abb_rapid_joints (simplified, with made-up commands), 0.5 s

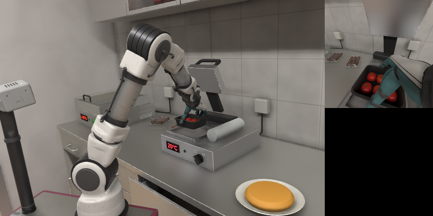R joints -102 -26 -117 119 2 5 9, 830 -250 161, 25 45 -86, 89 -46 2, 96, tips 14 -11 123, 21 104 125, 4 100 126, -13 100 122. Camera -382 -629 551, 89 38 -25, 37 -92 -9
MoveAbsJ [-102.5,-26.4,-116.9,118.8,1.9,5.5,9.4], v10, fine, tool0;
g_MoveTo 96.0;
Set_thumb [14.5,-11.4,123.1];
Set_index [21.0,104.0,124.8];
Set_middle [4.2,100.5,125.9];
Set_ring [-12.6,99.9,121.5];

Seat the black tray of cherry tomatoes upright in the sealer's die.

MoveAbsJ [-106.8,-29.5,-121.7,120.4,0.6,0.6,8.7], v80, fine, tool0;
g_MoveTo 83.6;
Set_thumb [14.4,-1.0,125.6];
Set_index [20.7,100.1,125.8];
Set_middle [4.7,97.4,126.3];
Set_ring [-12.3,97.3,122.1];
